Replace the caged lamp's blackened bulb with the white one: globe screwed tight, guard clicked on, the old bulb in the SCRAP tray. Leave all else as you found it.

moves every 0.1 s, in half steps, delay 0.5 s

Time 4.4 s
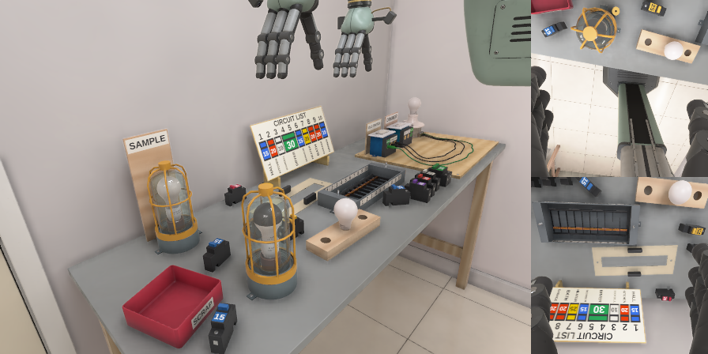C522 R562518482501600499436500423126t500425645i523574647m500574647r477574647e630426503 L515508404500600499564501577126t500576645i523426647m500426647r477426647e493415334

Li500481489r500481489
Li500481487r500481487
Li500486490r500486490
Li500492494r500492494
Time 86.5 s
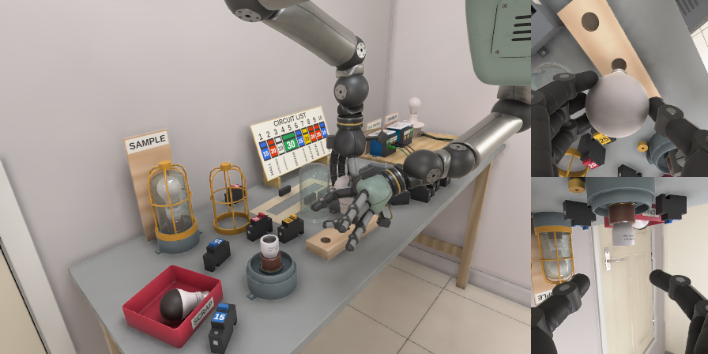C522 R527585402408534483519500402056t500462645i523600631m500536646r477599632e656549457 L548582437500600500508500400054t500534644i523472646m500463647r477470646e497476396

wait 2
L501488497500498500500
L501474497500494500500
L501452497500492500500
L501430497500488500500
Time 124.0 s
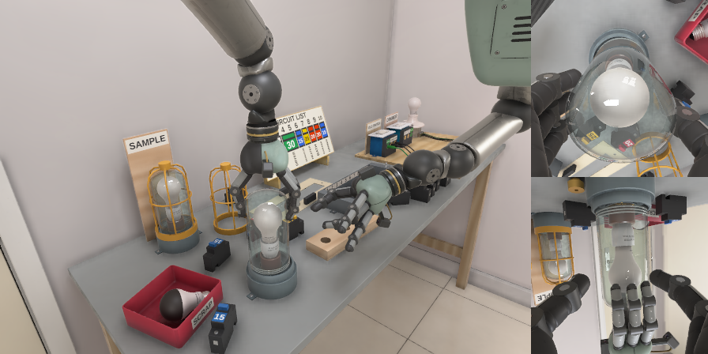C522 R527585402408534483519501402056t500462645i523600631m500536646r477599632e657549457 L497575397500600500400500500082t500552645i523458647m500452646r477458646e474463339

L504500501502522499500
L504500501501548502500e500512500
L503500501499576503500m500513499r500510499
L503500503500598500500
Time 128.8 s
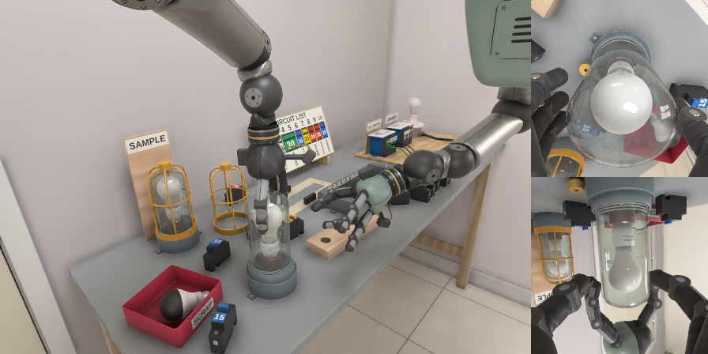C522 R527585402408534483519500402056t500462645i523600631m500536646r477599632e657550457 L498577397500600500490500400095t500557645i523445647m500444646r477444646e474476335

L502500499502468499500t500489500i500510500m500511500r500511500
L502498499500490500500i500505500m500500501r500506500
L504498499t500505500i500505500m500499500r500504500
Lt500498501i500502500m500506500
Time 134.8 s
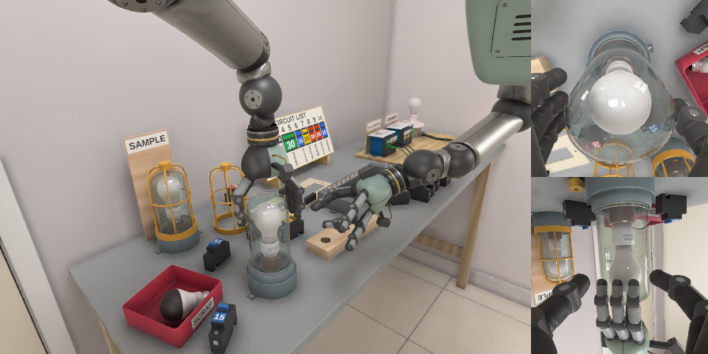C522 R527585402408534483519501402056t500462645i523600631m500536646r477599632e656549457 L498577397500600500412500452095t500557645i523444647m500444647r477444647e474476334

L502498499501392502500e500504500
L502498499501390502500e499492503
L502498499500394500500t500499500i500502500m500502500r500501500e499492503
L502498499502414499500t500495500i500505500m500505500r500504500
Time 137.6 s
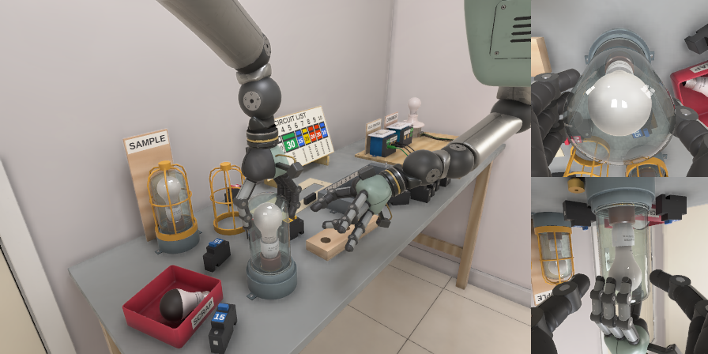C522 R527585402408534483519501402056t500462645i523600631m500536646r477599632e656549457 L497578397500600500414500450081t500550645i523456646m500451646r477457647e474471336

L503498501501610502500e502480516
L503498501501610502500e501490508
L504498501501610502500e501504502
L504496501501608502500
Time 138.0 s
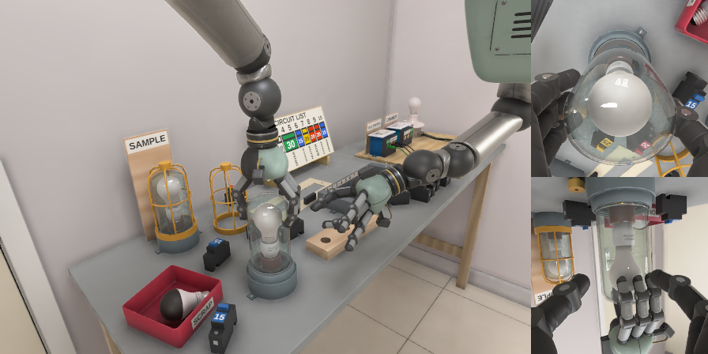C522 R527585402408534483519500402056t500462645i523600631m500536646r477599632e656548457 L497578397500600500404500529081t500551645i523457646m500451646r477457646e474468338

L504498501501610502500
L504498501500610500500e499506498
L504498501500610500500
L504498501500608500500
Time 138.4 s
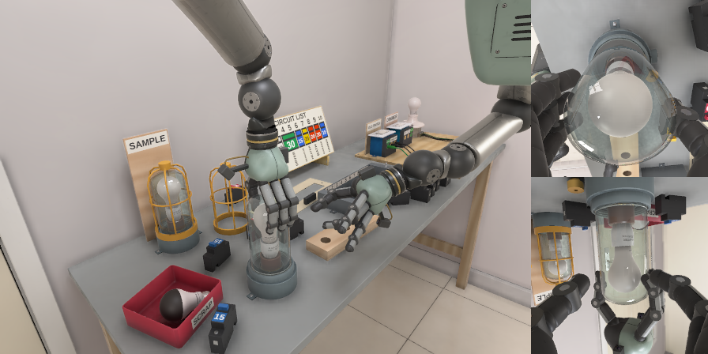C522 R527585402408535483519500402056t500462645i523600631m500536646r477599632e656549457 L497578397500600500457500590081t500551645i523457646m500452646r477457646e474465340

L504498501500610500500t500480499i500510500m500513500r500509500e500502500
L504498501500610500500t500490500i500505500m500506500r500504500e499512492
L504496501500608500500t500501500i500501500m500501500r500501500
L504498499500594500500i500500499m500500499r500500499
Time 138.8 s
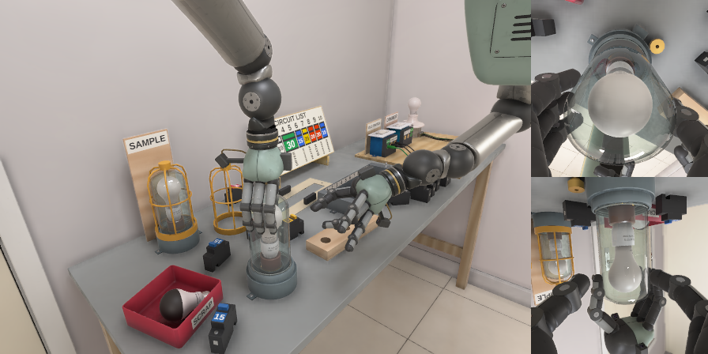C522 R527585402408534483519501402056t500462645i523600631m500536646r477599632e656549457 L497578397500600500537500593081t500551645i523457646m500452646r477457646e474465340

L504498499500572500500t500501500i500499500m500499500r500499500
L504496501500532500500t500501500
L504496501500482500500t500502500i500499500m500499500r500499500
L502498499500442500500t500505500i500495500m500496500r500495500e499506498
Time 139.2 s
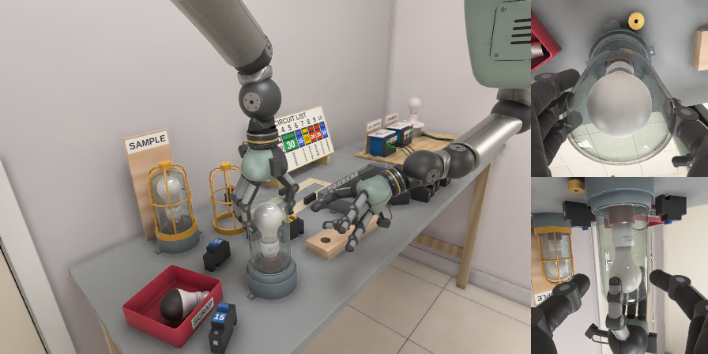C522 R527585402408535483519501402056t500462645i523600631m500536646r477599632e656550457 L497578397500600500594500535082t500551645i523456647m500451646r477456647e474466339

L502498499500412500500t500507500i500489500m500492500r500489500
L502500499501398502500t500504500i500491500m500494500
L501500497501396502500i500495500m500498500r500495500e500514494
L502498499502396499500i500499500m500502500
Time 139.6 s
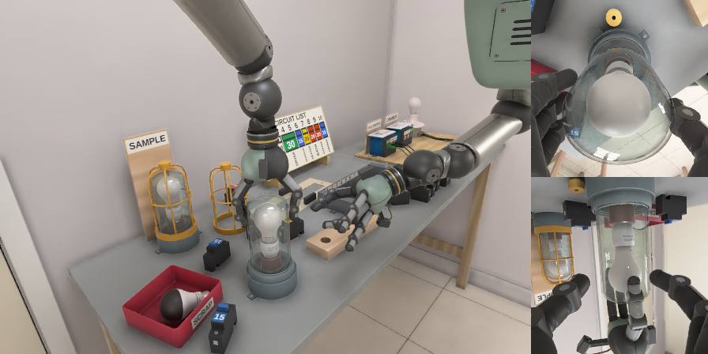C522 R527585402408534483519501402056t500462645i523600631m500536646r477599632e657550457 L498578397500600500600500497086t500552645i523454647m500448646r477454647e474465340

L502498499502394499500
L503500497500394500500
L503498501500398500500e500510500
L503498501500396500500
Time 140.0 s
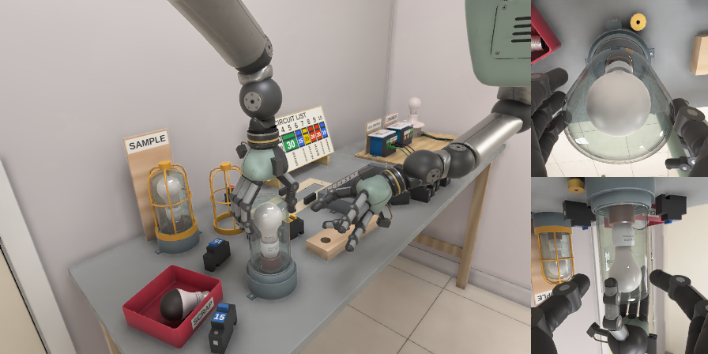C522 R527585402408534483519501402056t500462645i523600631m500536646r477599632e656549457 L498578397500600500581500559098t500558645i523445647m500442646r477444647e474468339

L502498499500396500500
L502498499500394500500
L502498499500396500500e501506502
L502498499501394502500
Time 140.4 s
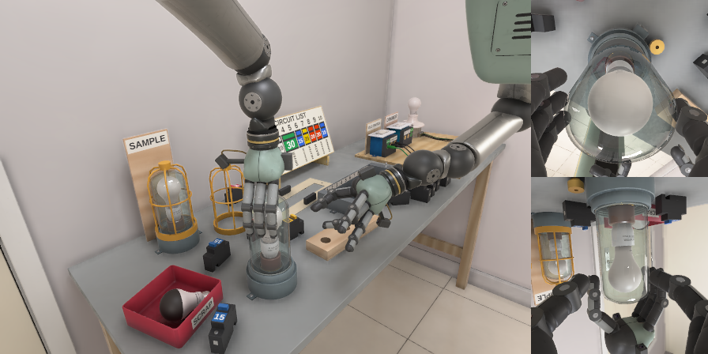C522 R527585402408534483519500402056t500462645i523600631m500536646r477599632e656549457 L498578397500600500514500599096t500557645i523444647m500444646r477444647e474471336

L502498499501396502500
L502498499500396500500
L504500501500396500500
L504500499500396500500e501512497
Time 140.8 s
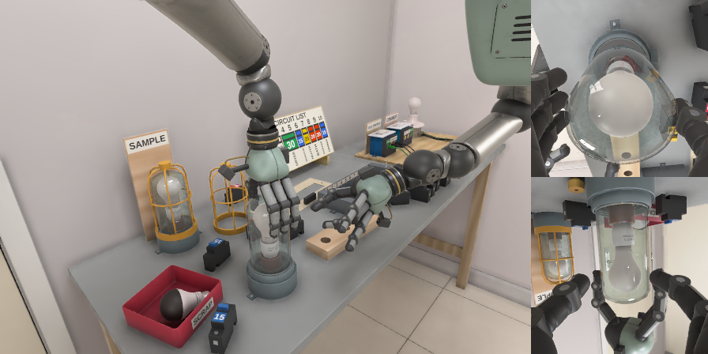C522 R527585402408534483519501402056t500462645i523600631m500536646r477599632e656549457 L497578397500600500440500580096t500557645i523444647m500444646r477444647e474474335

L502498499500394500500
L501498502502394499500e501508496
L504500499500396500500e498494501
L502496499501396502500e498488507
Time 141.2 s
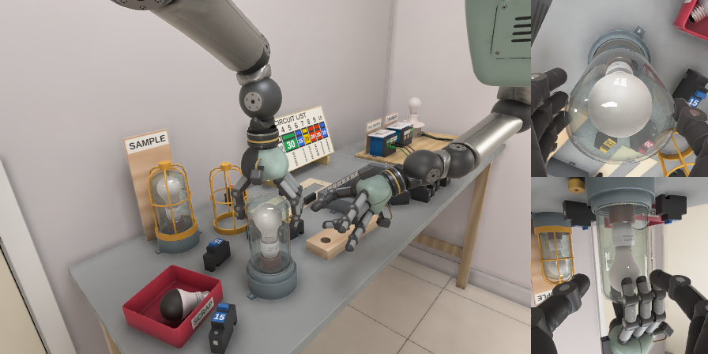C522 R527585402408534483519501402056t500462645i523600631m500536646r477599632e656549457 L497578397500600500401500514096t500557645i523444647m500444646r477444647e474476334

L502498499501396502500
L504498499502396499500
L502498499502394499500t500499500m500502500e501504496
L502500499500410500500t500496500i500504500m500505500r500504500e499496504
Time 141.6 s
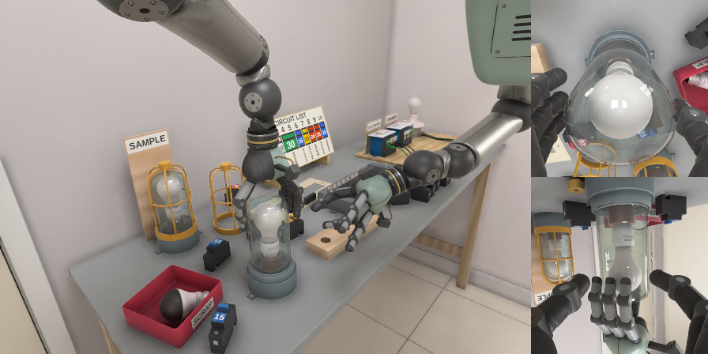C522 R527585402408534483519501402056t500462645i523600631m500536646r477599632e656549457 L497578397500600500421500439096t500557645i523444647m500444646r477444647e474478333

L503498501500432500500t500493500i500507500m500508500r500507500
L504498499500458500500t500490500i500510500r500510500
L502498499500482500500t500490500i500505500m500506500r500505500
Lt500498500i500505500m500501500r500505500
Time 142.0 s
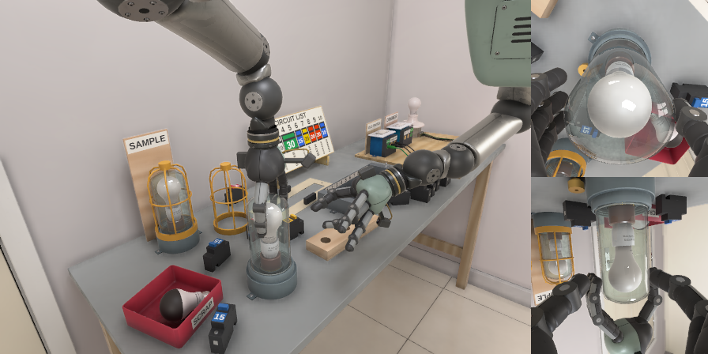C522 R527585402408534483519500402056t500462645i523600631m500536646r477599632e656549457 L498578397500600500488500401096t500557645i523444647m500444646r477444647e474479333

Lt500504500i500501500m500502501r500501500
Lt500495501i500504500m500506501r500504500
Lt500486500i500507500m500510501r500507500
Lt500480499i500510500m500512500r500510500
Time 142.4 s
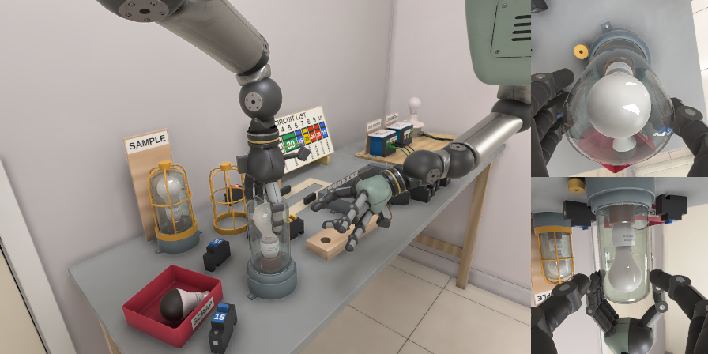C522 R527585402408534483519500402056t500462645i523600631m500536646r477599632e656549457 L498578397500600500531500405084t500551645i523452647m500449646r477452647e474479333

L501500497m500512500
Lt500479498i500511499m500516499r500513499
hold
hold
Lr500512499
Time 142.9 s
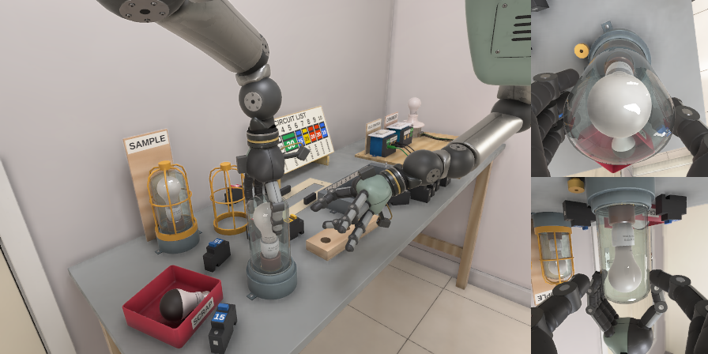C522 R527585402408534483519500402056t500462645i523600631m500536646r477599632e656549457 L497578397500600500532500405083t500551645i523456647m500450647r477454647e474479333

L501500497500504500500
L501500497500522500500
L501500497498546501500e498492507
L501500497498572501500
L502500499500592500500
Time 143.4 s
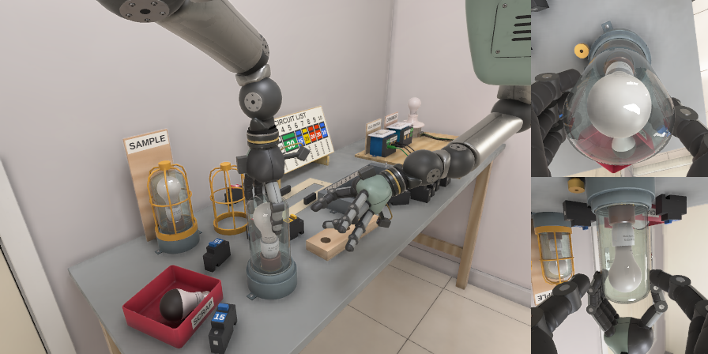C522 R527585402408534483519500402056t500462645i523600631m500536646r477599632e656549457 L497578397500600500532500405082t500550645i523457647m500451647r477456647e474479333

L502500499500602500500e499484509
L502500499498602501500
L502500499498600501500
L502500499498600501500
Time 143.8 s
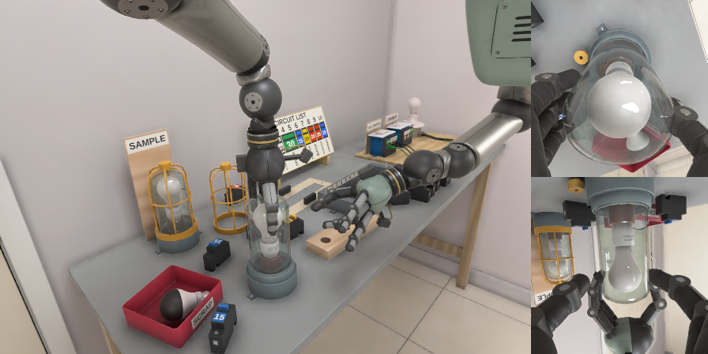C522 R527585402408534483519500402056t500462645i523600631m500536646r477599632e656549457 L497578397500600500508500400082t500550645i523457647m500451646r477456647e474478334

L502500499498600501500
L502500499498600501500e498482511
Re498498501 L502500499501600502500
L502498499499600503500
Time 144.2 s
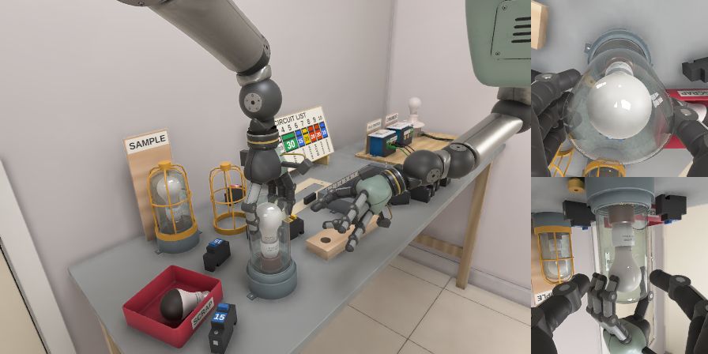C522 R527585402408534483519501402056t500462645i523600631m500536646r477599632e656550457 L497578397500600500438500422082t500550645i523457646m500451646r477456646e474475335

L502500499498600501500
L504500501498600501500
L504498501501600502500
L504498501501602502500
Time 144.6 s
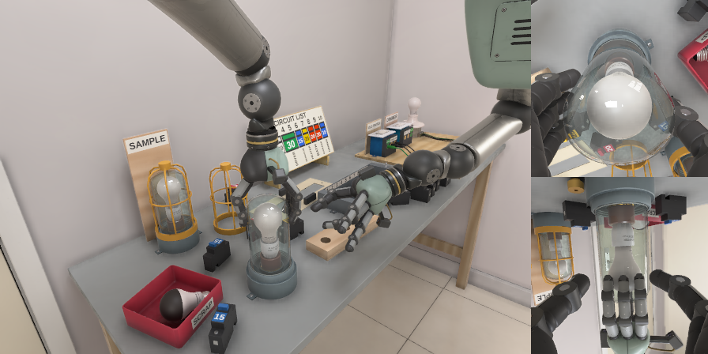C522 R527585402408534483519501402056t500462645i523600631m500536646r477599632e656550457 L497579397500600500401500486082t500550645i523457646m500451646r477456646e474473336

L504500501501602502500e500486513
L504498501500602500500
L504498501500600500500
L504498499501600502500
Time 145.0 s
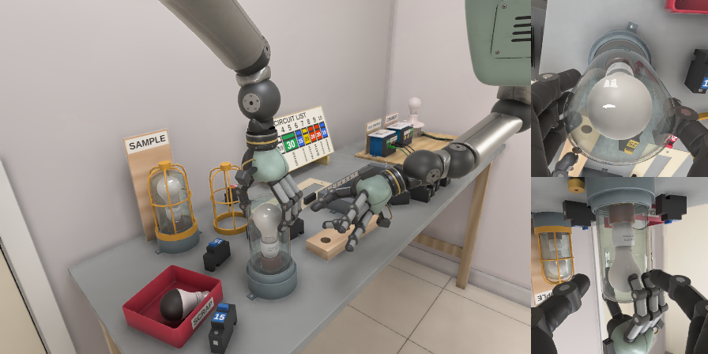C522 R527585402408534483519501402056t500462645i523600631m500536646r477599632e656549457 L497579397500600500418501557082t500551645i523457646m500451646r477456646e474470337

L504498499501600502500e500502500
L504498499500596500500
L504498499500578500500
L504498499500562500500
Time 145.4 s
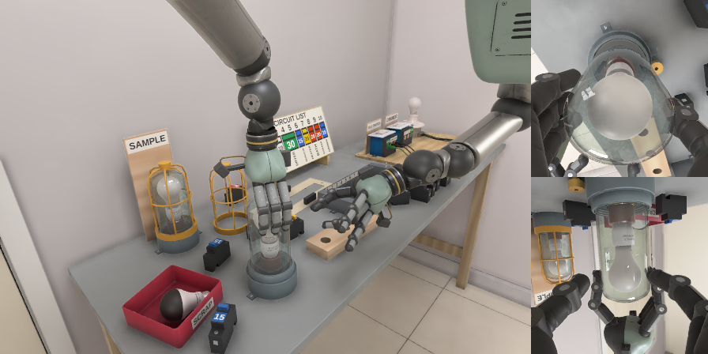C522 R527585402408534483519501402056t500462645i523600631m500536646r477599632e656548457 L497579397501600500481501598082t500551645i523457646m500451646r477456646e474467339

L504498499500554500500
L504498499500552500500e500510494
Re499506503 L504498499500548500500
L504498499500540500500e499508496
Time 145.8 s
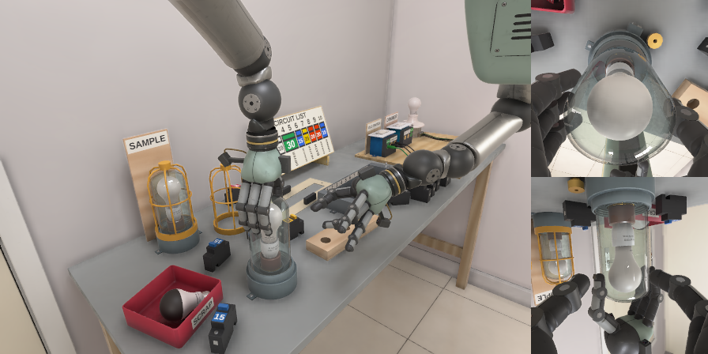C522 R527585402408534483519500402056t500462645i523600631m500536646r477599632e656549457 L497579397500600500550500586082t500551645i523457646m500451646r477456646e474466340

Re497494499 L504498499500526500500
Lr500509500
hold
hold
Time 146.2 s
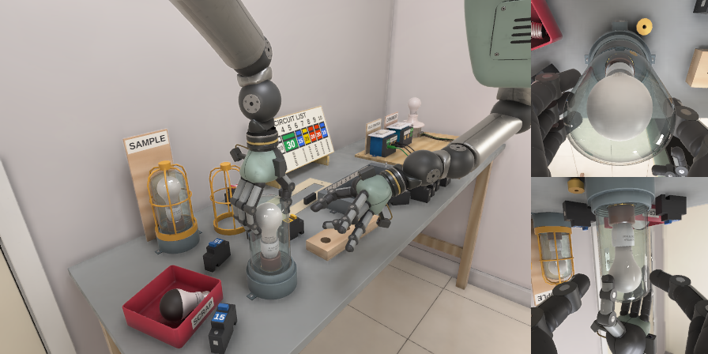C522 R527585402408535483519501402056t500462645i523600631m500536646r477599632e656550457 L497579397500600500580500560081t500550645i523457646m500451646r477456646e474466340

hold
L503498501503510501500
L503498501503516501500t500469496i500518499m500520499r500514499
L503498501500522500500t500463494i500521498m500522498r500516498
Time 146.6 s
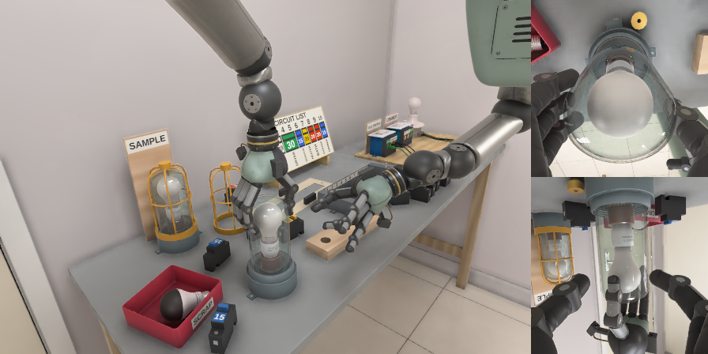C522 R527585402408534483519501402056t500462645i523600631m500536646r477599632e656549457 L497579396500600499586500551081t500550645i523456646m500452646r477458647e474468339

L503498501500526500500t500463493m500523498
L503498501500528500500r500516498
hold
hold
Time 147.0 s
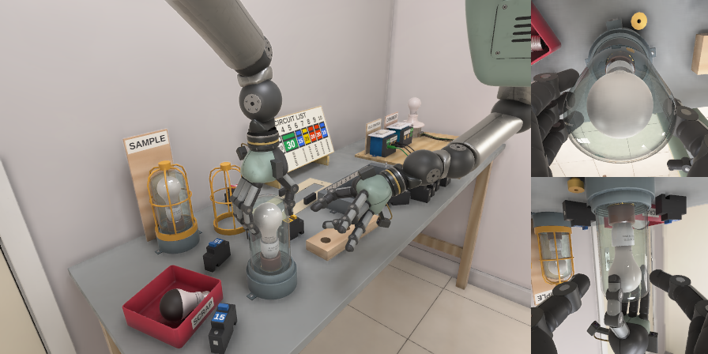C522 R527585402408534483519501402056t500462645i523600631m500536646r477599632e656549457 L497579396500600500587500550081t500550645i523456646m500451646r477458647e474468339

Lt500469496i500514499r500510499
Lt500473498i500508501m500516500r500503501
Lt500492504i500482502m500501503r500481502
Lt500514504i500460495m500487503r500457494
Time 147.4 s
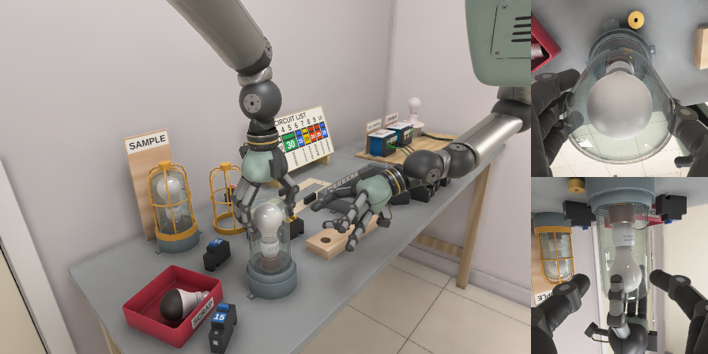C522 R527585402408534483519500402056t500462645i523600631m500536646r477599632e656549457 L497579397500600499590500543081t500550645i523456647m500451646r477458647e474468339

L501500496t500525500i500446482m500483501r500452487
L501502496502510499500m500485499
Lt500516497i500484490m500487498r500485491
Li500492493m500492498r500492494
L502498499r500493495
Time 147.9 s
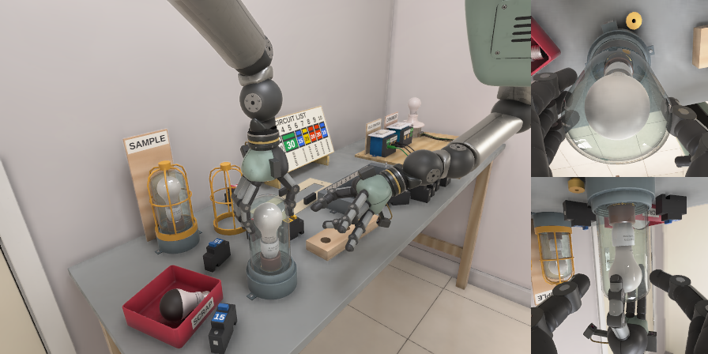C522 R527585402408534483518500402056t500462645i523600631m500536646r477599632e656549457 L498579397500600500591500541084t500549646i523447649m500447648r477447649e474468340

L502496499t500500499m500500499r500493494
L502486499500496500500t500495499i500498499m500505499
L502474499500492500500t500492499m500508500
L502452499500488500500t500491499m500510500e502468493
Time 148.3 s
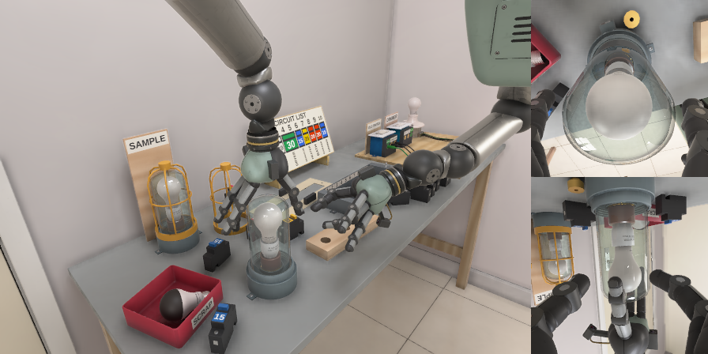C522 R527585402408534483519501402056t500462645i523600631m500536646r477599632e656549457 L497579397500600500593500536126t500573646i523402633m500428648r477405636e474468339

L501432504500482500500t500490500m500510500
L497424516500478500500m500504500
L492432531500476500500t500499500m500504500
L478452552498474501500t500498500m500506500
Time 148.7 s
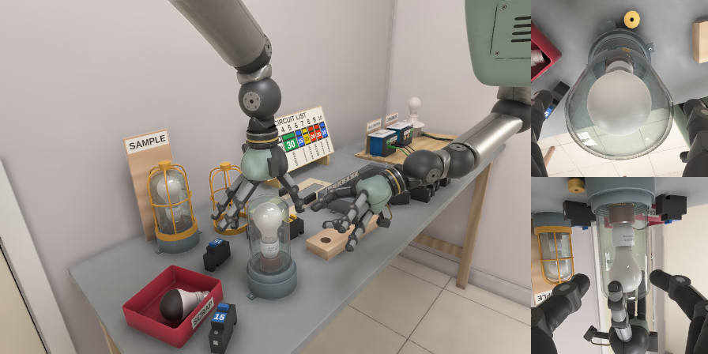C522 R527585402408534483519500402056t500462645i523600631m500536646r477599632e656549457 L497577397500600500593500537123t500571646i523397628m500430647r477398630e474467338

L469474573498472501500t500494500m500510500
L463490587500472500500t500490500m500511500
L463500592500474500500t500490499m500511500
L461502594501474502500t500492499m500511500
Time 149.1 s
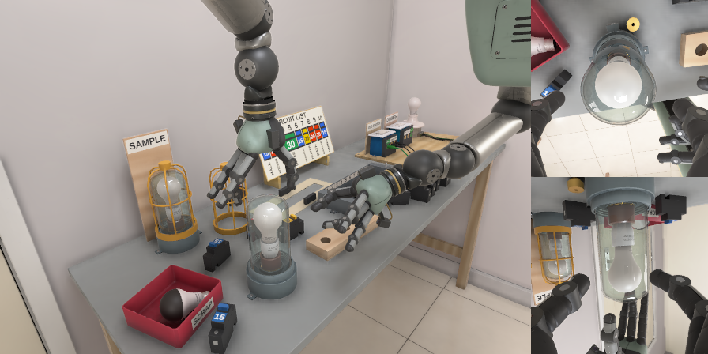C522 R527585402408534483519501402056t500462645i523600631m500536646r477599632e656549457 L496563399500600501587500550104t500561645i523397629m500440647r477398630e474459336

L460502595501472502500t500494500m500512500e520506586
L461500593503472501500t500494500m500512500
L459500593503474501500t500492500m500506500
L459502593501474502500t500491500m500505500
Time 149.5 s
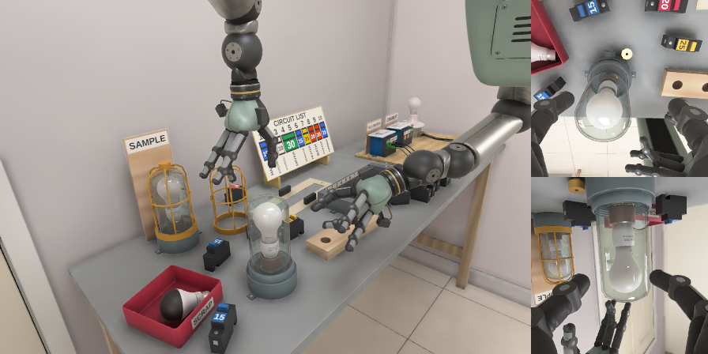C522 R527585402408534483518500402056t500462645i523600631m500536646r477599632e656549457 L489558415500600500574500567087t500556646i523397629m500451647r477398630e475457347

L461502593501474502500t500491500m500504500
L462502584501476502500t500491500
L467500567501480502500t500498500m500501500
L478498546501486502500t500492499i500501501m500514497r500501501
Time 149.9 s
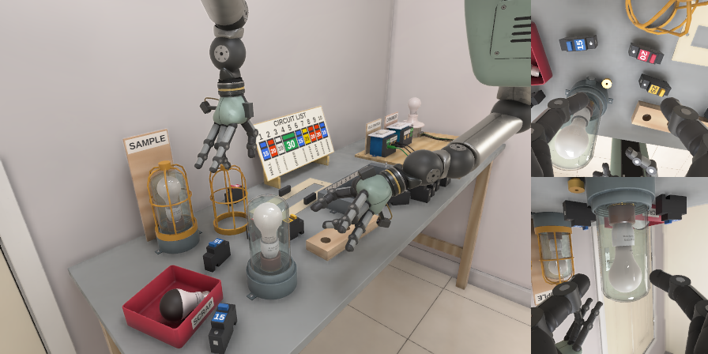C522 R527585402408534483519501402056t500462645i523600631m500536646r477599632e656549457 L480559436500600500559500581066t500548645i523397629m500464647r477398630e479458365

L489496527503490501500t500499500i500501500m500501500r500500499
L495498510t500496500
L497498499t500497500i500499499r500498498
L499498496i500498498r500498498
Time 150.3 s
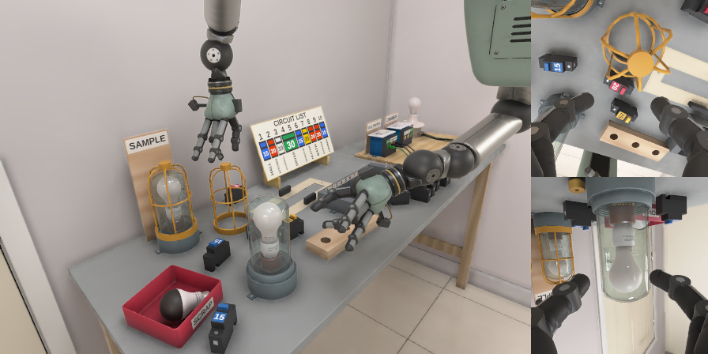C522 R527585402408534483518500402056t500462645i523600631m500536646r477599632e657549457 L471560456500600499543501590053t500539645i523397629m500468647r477398630e489463386

hold
L501500497i500496496r500496496
L501506497500496500500i500496496r500496496
L501516497500492500500
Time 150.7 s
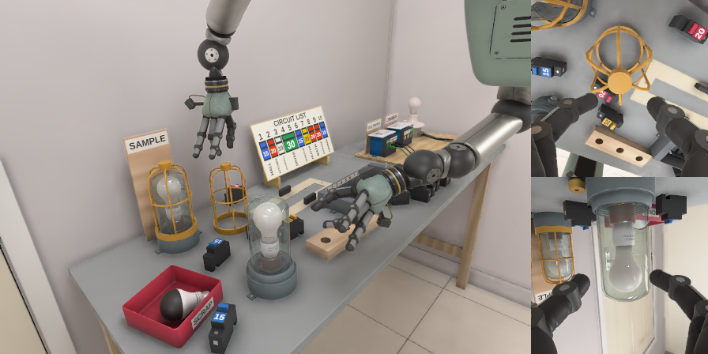C522 R527585402408534483519500402056t500462645i523600631m500536646r477599632e657549457 L469560462500600500537500593047t500535645i523401632m500471647r477401632e496466395

L503530497500488500500
L501540497501486502500t500498500i500496497m500502500r500497497
L501540497501490502500t500495500m500505500
L501534497500494500500m500505500
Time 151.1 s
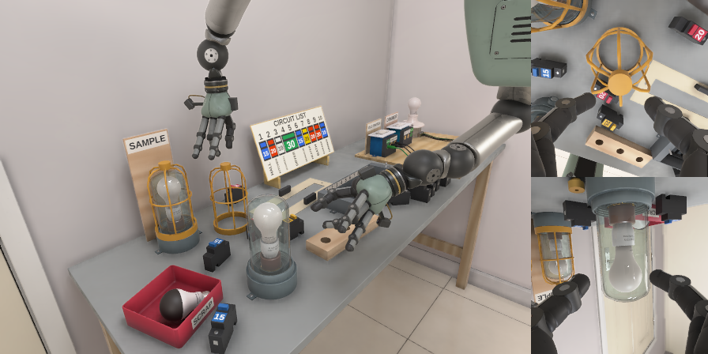C522 R527585402408534483519500402056t500462645i523600631m500536646r477599632e657549457 L469561462500600500537500593046t500533645i523401632m500470647r477401632e496466395

L504522499t500495500m500505500
L503512497t500495500m500505500
Lt500495500m500505500r500496496
Lt500495500m500505500
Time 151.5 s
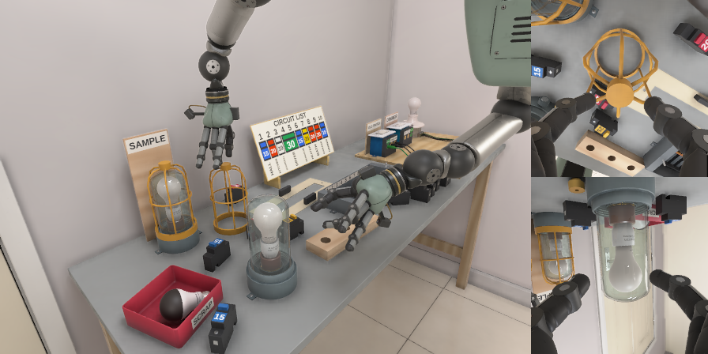C522 R527585402408534483519500402056t500462645i523600631m500536646r477599632e657549457 L469568462500600500528500596044t500533645i523399631m500470647r477401633e498471397

L503498497t500495500m500505500
Lt500495500m500501500
Lt500494498i500501501m500510497
Lt500483493i500504503m500528487r500498499
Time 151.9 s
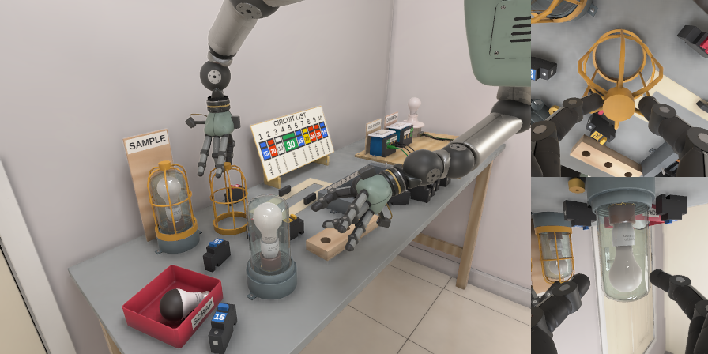C522 R527585402408534483519500402056t500462645i523600631m500536646r477599632e657549457 L469573462500600500527500596032t500527645i523397629m500477647r477402633e499475398

L502498495t500472486i500506505m500543474r500502501
Lt500469484i500506505m500546470r500505504
Li500506505r500506505
Li500506505r500507505
Li500507505
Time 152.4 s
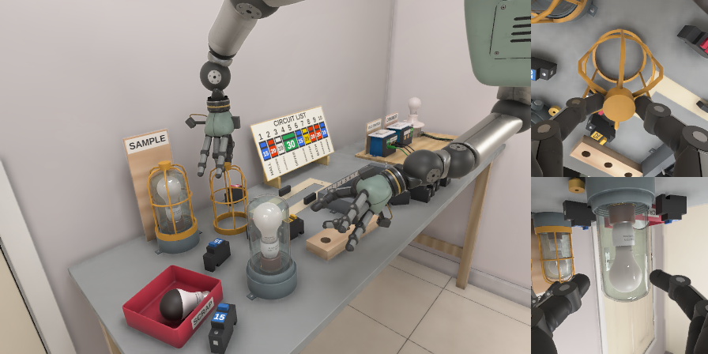C522 R527585402408534483519500402056t500462645i523600631m500536646r477599632e657549457 L469573462500600500527500596025t500522645i523398629m500479647r477402633e499475398

Li500506504
L502496495r500505503
L502494495i500504502r500505503
L503480497i500504502r500505503
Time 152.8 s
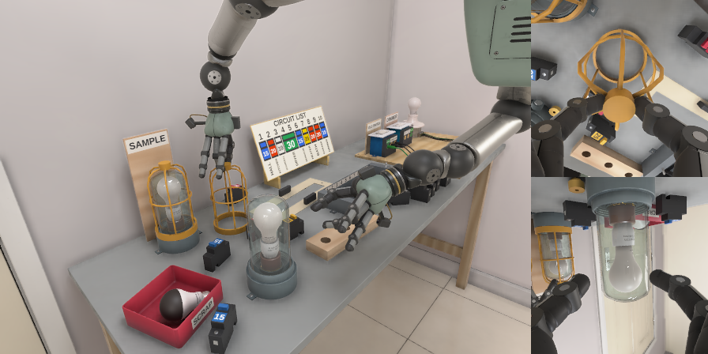C522 R527585402408534483519500402056t500462645i523600631m500536646r477599632e657549457 L469573462500600500527500596022t500521644i523405636m500481646r477406637e499475398

L503456497i500504502r500504502
L503428497i500505503
L503404497
L503394497i500504502r500503501e503430497
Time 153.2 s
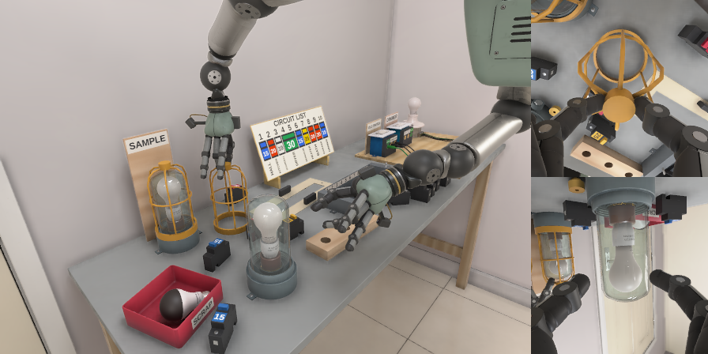C522 R527585402408534483519500402056t500462645i523600631m500536646r477599632e657549457 L469573462500600500527500596022t500521644i523412640m500481646r477412641e499475398

L503394497e508428497
L505410496e510440499
L503438497i500501500r500503501e511460502
L501466497e511482507
